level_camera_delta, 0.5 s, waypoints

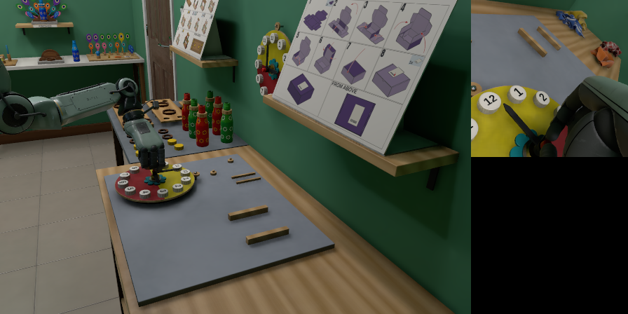R -248 533 1055, 0 100 0, 61 0 -79, 0, tips 23 41 129, 25 67 131, 8 53 79, -14 51 70. Base. Camera 610, 1 42 91, 100 -2 0

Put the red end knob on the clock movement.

R500501500500500500504t500496500i499504500m500500501r500500500
